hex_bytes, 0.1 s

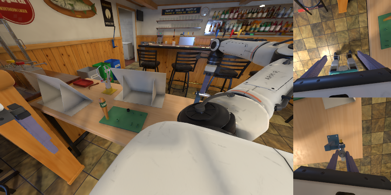R 369 318 553, 0 100 -1, 61 1 79, 29. L -262 238 64, 0 100 0, 41 0 91, 128. Base. Head -66 34. Camera 1394, 0 57 82, 100 0 0

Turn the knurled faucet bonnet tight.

800800800804801AC8FFF800800800800800800000800800800800800
